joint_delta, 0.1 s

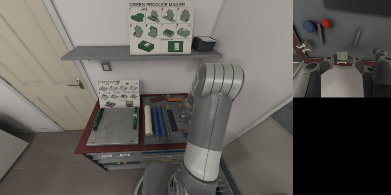R joints 0 28 -13 122 -36 26 -3, 531 -178 74, 12 -32 -94, 97 22 5, 22, tips 0 -24 175, 30 99 174, 0 21 177, -30 107 171. Torso joints 763. Base. Camera 22 164 816, 72 7 -69, 10 -99 0

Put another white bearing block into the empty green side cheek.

R499441528510501550446485t500512496i500496502m500481492r500497501 B500500500
